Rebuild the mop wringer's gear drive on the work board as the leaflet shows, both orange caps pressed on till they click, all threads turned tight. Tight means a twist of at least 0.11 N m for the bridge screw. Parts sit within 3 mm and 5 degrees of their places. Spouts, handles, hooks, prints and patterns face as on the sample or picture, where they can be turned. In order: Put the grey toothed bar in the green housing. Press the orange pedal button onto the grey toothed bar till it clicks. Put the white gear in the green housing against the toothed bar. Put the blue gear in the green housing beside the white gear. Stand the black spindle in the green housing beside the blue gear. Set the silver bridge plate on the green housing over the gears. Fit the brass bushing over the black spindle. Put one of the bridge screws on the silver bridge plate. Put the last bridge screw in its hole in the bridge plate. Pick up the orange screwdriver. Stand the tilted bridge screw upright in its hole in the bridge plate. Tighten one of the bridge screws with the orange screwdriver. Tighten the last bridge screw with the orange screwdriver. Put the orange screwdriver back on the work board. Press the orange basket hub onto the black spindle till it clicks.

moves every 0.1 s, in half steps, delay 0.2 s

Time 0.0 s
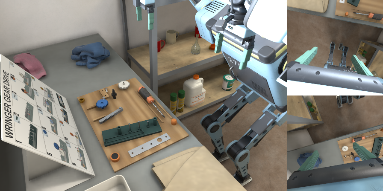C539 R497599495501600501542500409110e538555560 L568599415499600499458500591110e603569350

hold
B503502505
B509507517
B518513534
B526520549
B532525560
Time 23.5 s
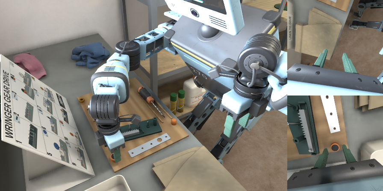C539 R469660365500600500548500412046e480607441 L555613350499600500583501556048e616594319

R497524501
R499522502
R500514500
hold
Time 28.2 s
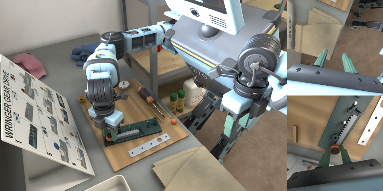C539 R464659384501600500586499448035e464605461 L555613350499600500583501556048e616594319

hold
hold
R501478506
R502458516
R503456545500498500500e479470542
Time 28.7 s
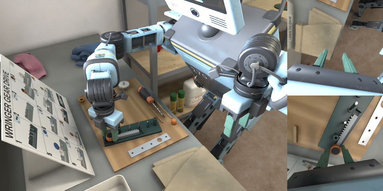C539 R464659384501600500585499448038e464605461 L555613350499600500583501556048e616594319

R505468575500498500487
R506482595500496500500
R507494601501496498500
R507498604501496498500
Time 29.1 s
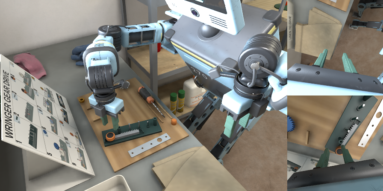C539 R464651393500600500586500449032e459601470 L555613350499600500583501556048e616594319

R509500605
R509500605501496498500e483500600
R509500605501496498500e491496600
R507498604501496498500
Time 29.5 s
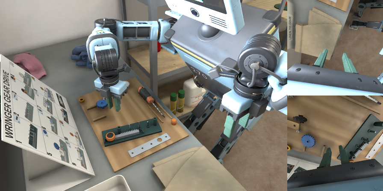C539 R466650415500600500587500451025e453601491 L555613350499600500583501556048e616594319

R507500604
R507498604502496501500
R509500605502496501500
R507500604501496498500
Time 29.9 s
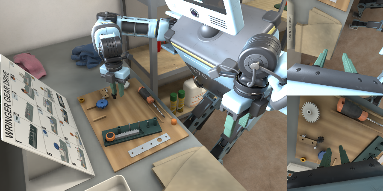C539 R468649437501600500589499454025e452602512 L555613350499600500583501556048e616594319

R508502599501496498500
R507514582
R506528559
R502532530e515508532
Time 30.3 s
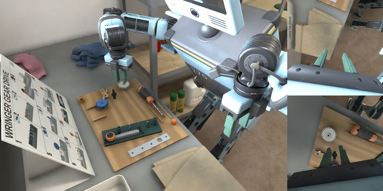C539 R469649459501600500590499457025e457604535 L555613350499600500583501556048e616594319

R499526509501498498500
hold
R500504500500500500500
hold
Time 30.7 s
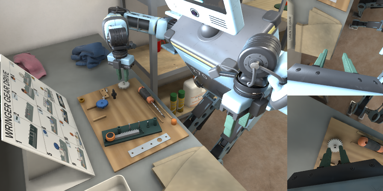C539 R470655467501600500591499457025e461606543 L555613350499600500583501556048e616594319

hold
hold
R500510500
R500520500
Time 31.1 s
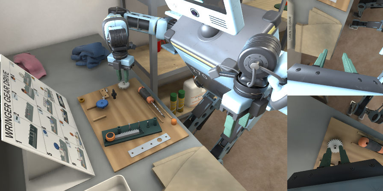C539 R470655467501600500591499458025e461607543 L555613350499600500583501556048e616594319

R500524500
R500520500
hold
hold
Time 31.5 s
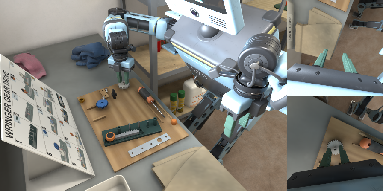C539 R470659467501600500591499458025e461608543 L555613350499600500583501556048e616594319

R500500500
R500500500500500500475
hold
hold
hold
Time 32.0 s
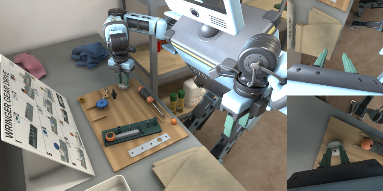C539 R470660467501600500591499458024e461609544 L555613350499600500583501556048e616594319

hold
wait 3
R503482485
R506464463
R510462432500498500500
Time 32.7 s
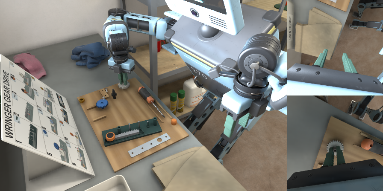C539 R470660467501600500591499458010e461609544 L555613350499600500583501556048e616594319

R514470404500494500500e464476396
R516476390e469474378
R517478389500496500500e478476382
R516478390499496502500
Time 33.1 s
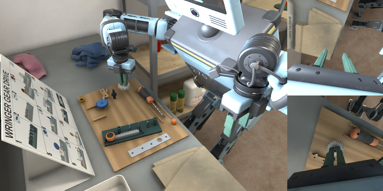C539 R472653454501600500591499459010e455605528 L555613350499600500583501556048e616594319

R516478390499494502500
R516478390
R516478390498496499500
R516478390498496499500e524478396
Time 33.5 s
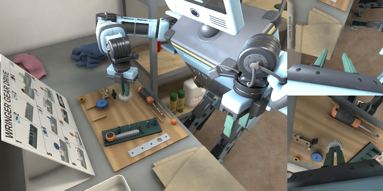C539 R475648430501600501593500462010e452600502 L555613350499600500583501556048e616594319

R518480391499494502500
R516488397
R513500412497496501500
R506512448
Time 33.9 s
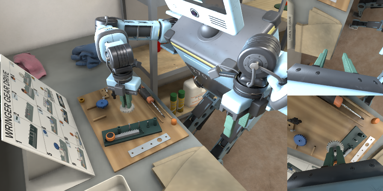C539 R479644406501600501594499466010e457596479 L555613350499600500583501556048e616594319

R500520483
R497516501
hold
hold
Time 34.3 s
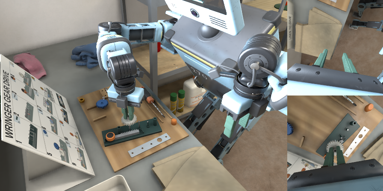C539 R481645394501600500594499467010e461598468 L555613349499600500583501556048e616594319

hold
hold
R500502500
R500504500
R500510500
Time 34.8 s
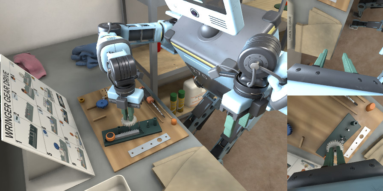C539 R481646394501600500594499467010e461598468 L555613350499600500583501556048e616594319

R500514500
hold
hold
R500500500
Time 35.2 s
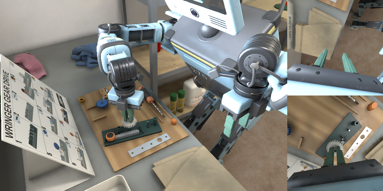C539 R481648394501600500594499467010e460599468 L555613350499600500583501556048e616594319

hold
R500502500
R500514500
R500526500
R500532500
R500530500
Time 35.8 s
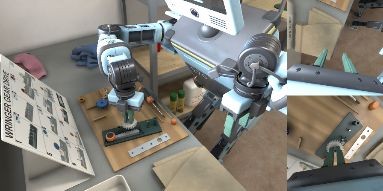C539 R481651394501600500594499467010e460600468 L555613350499600500583501556048e616594319

R500520500
hold
hold
hold
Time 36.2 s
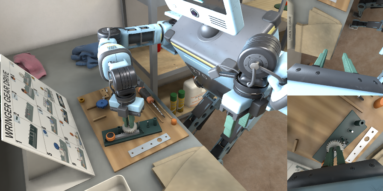C539 R481656394501600500594499467010e460603468 L555613350499600500583501556048e616594319

R500504500e501494498
R500506500
R500504500
R500502500500500500510
R500502500500500500507
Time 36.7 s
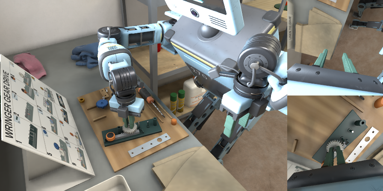C539 R481656394501600500594499467010e460603468 L555613350499600500583501556048e616594319

hold
R500500500
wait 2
R499478502
R496460507
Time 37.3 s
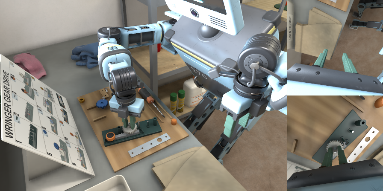C539 R481657394501600500594499467017e460603468 L555613350499600500583501556048e616594319

R479454524500496500500
R463462545500492500540
R447482561500490500540
R441502569501490498540e475500573
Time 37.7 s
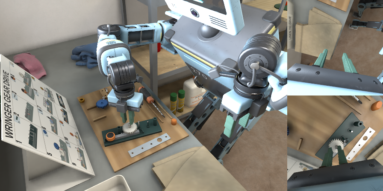C539 R479650396501600500595499468017e459600471 L555613350499600500583501556048e616594319

R439512572501488498527
R439512572500488500500
R439514572502488501500
R438514571502488501500
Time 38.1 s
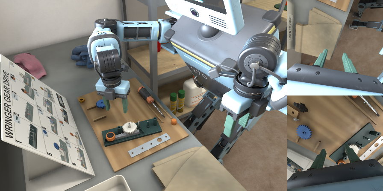C539 R467649410501600500597499476066e454600486 L555613350499600500583501556048e616594319

R440514571500488500500
R444516566500490500500e497506568
R464518543500494500500
R486516517
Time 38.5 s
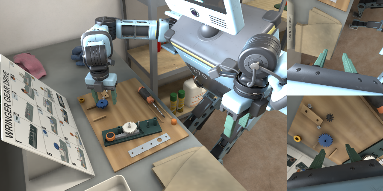C539 R454652426501600500599499485066e451604502 L555613350499600500583501556048e616594319

R499512502
hold
hold
hold
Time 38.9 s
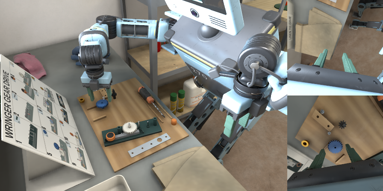C539 R449655432501600500599499488066e451605508 L555613350499600500583501556048e616594319

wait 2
R498510499
R498520499
R500524500
R500520500
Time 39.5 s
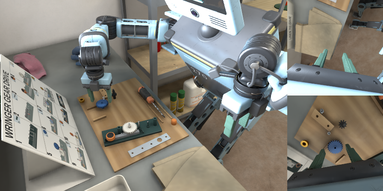C539 R449657431501600500599499487066e451605508 L555613350499600500583501556048e616594319

R500512500
R500504500
hold
R500500500500500500460
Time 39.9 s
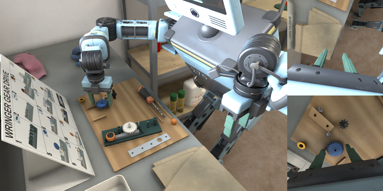C539 R449660431501600500599499487066e451607508 L555613350499600500583501556048e616594319

R500500500500500500460
R500500500500500500460
R500500500500500500460
R500500500500500500490
R500500500500500500490
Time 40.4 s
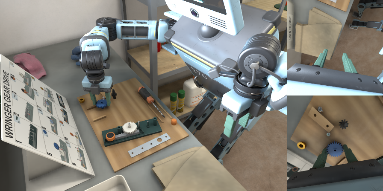C539 R449660431501600500599499487051e451607508 L555613350499600500583501556048e616594319

R500500500500500500490
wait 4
R510482492500496500500
R522464481500488500500
R545460462500472500500
R565466447500456500500
R574470437500448500500e506480430
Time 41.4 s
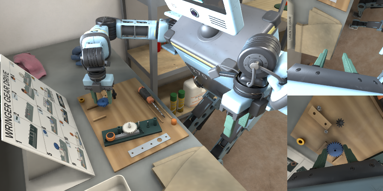C539 R451656429501600500600499491051e451606506 L555613350499600500583501556048e616594319

R575472435500448500500e510478427
R575474435500450500500e514482425
R574472437500450500500e519482421
R574474437500450500500e524484422
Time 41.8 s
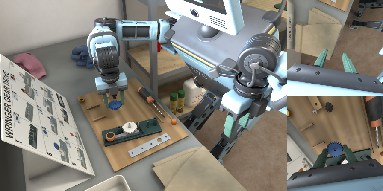C539 R468649415501600500595499531051e452602492 L555613350499600500583501556048e616594319

R576476438500452500500e527486424
R568486442500456500500e529492428
R557500451500462500500e526496440
R532512471498478499500e515504467
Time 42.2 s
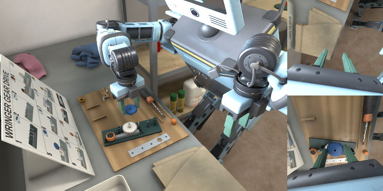C539 R484643402501600501578499563051e457598475 L555613350499600500583501556048e616594319

R511516491e502508494
R499512502e498510499
hold
hold
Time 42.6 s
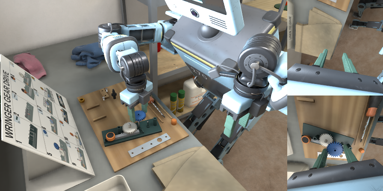C539 R490646397501600500568499573051e461599467 L555613350499600500583501556048e616594319

hold
hold
R500502500
R500504500
R500510500
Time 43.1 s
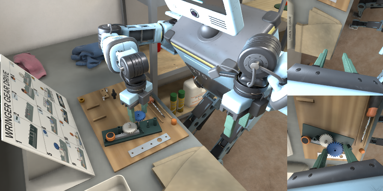C539 R490646397501600500568499573051e461599468 L555613350499600500583501556048e616595319

R500514500
R500510500
R498504499
hold
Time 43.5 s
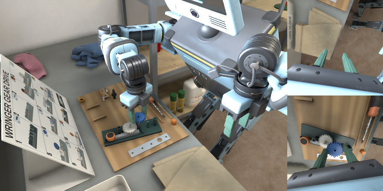C539 R490648397501600500568499573051e461601468 L555613350499600500583501556048e616595319

R500500500
R500502500
R500514500
R500526500
R500532500
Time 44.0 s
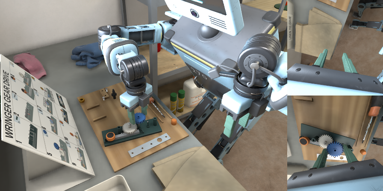C539 R490649397501600500568499573051e460601468 L555613350499600500583501556048e616595319

R500530500
R500518500
R500506500
hold
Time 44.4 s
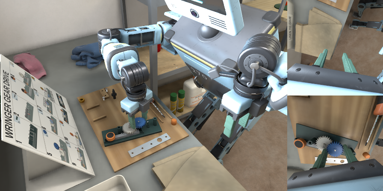C539 R490655397501600500568499573051e460604468 L555613350499600500583501556048e616595319

hold
R500504500
R500508500
hold
R500502500500500500510
R500500500500500500507
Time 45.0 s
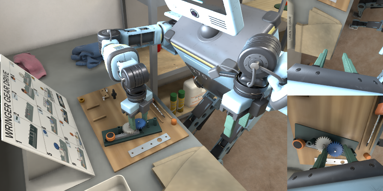C539 R490656397501600500568499573051e460605468 L555613350499600500583501556048e616595319

hold
hold
hold
hold
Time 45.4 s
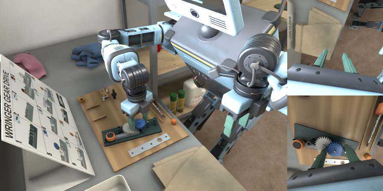C539 R490656397501600500568499573058e460605468 L555613350499600500583501556048e616595319

R499476502
R494454508e500472507
R479450534500498500500e488466535
R463462562500496500467
R450482585500496500500
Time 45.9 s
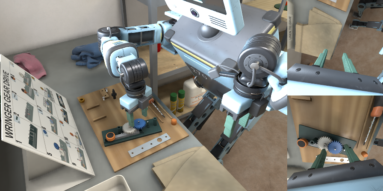C539 R489650398501600500568499573058e460603468 L555612350499600500583501556048e616594319

R446496591500494500500
R446504594500494500500
R446504594500494500500e483510604
R445506593503494499500e490506604
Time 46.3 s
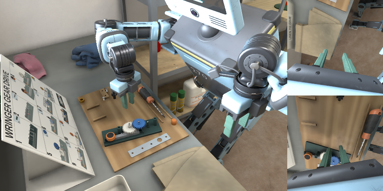C539 R478647416501600500565500576025e454601486 L555613350499600500583501556048e616594319

R444506595503494499500e497508604
R446506594500494500500e505510604
R448506588500496500500
R465512559
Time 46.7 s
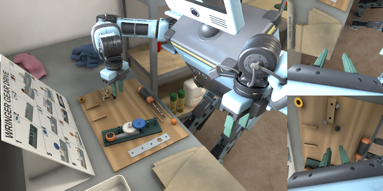C539 R466648436501600500562499579025e451603508 L555613350499600500583501556048e616594319

R486518524502498501500
R498514503
hold
hold
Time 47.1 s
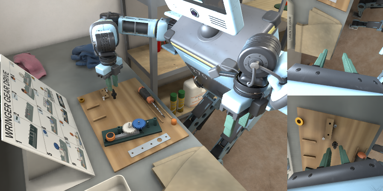C539 R460651447501600500560499580025e453606523 L555613350499600500583501556048e616595319

hold
hold
R500514500
R500528500
R500534500
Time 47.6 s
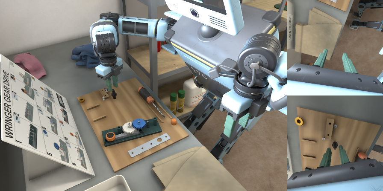C539 R460651447500600500560500580025e453606522 L555613350499600500583501556048e616594319

R498528499
R500516500
hold
hold
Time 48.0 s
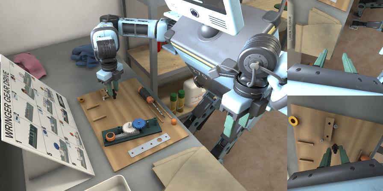C539 R460657447501600500560499580025e453609523 L555613350499600500583501556048e616595319

R500500500500500500475
hold
hold
hold
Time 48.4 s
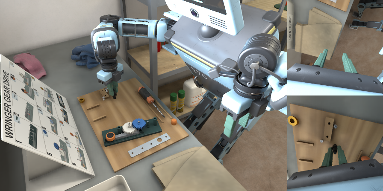C539 R460658447501600500560499580012e453609523 L555613350499600500583501556048e616594319

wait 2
R508482488500496500500
R522464471500492500500
R543462447500482500500e491476441
R560472425500472500500e493474411
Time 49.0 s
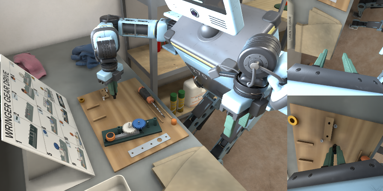C539 R461656446501600500559499580010e453609522 L555613350499600500583501556048e616595319

R568476413500468500500
R570478414500468500500
R570480414498468499500
R570480414498468499500
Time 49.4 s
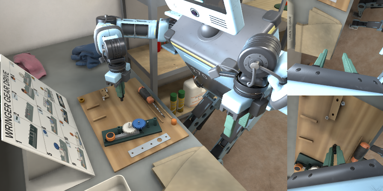C539 R472649431500600501544499590010e451604505 L555613350499600500583501556048e616594319

R567480415500470500500e526478397
R566480417500470500500
R562490421498472499500
R555502433498476499500
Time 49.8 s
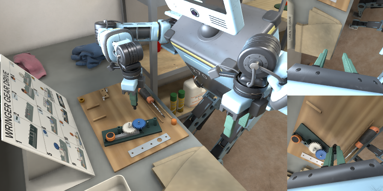C539 R487645413501600501522499598010e455601482 L555613350499600500583501556048e616594319

R531514461500486500500
R509520487
R500514500
hold
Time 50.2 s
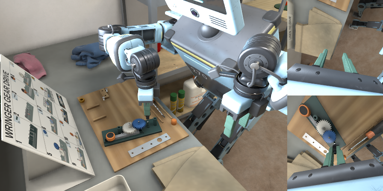C539 R498645399501600501505499600010e461600466 L555613350499600500583501556048e616594319

hold
hold
hold
R497502501
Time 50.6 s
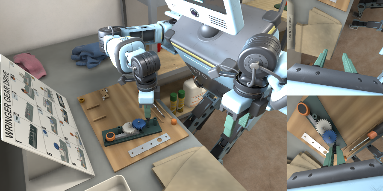C539 R498647399501600501505499600010e461601466 L555613350499600500583501556048e616594319

R497504501
R498506499
R498508499
R500510500
R500510500
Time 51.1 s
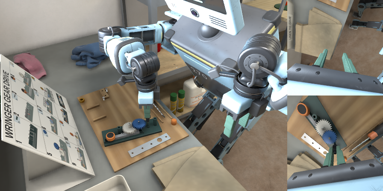C539 R498647399501600501505499600010e461602466 L555613350499600500583501556048e616594319

hold
hold
R500500500
hold
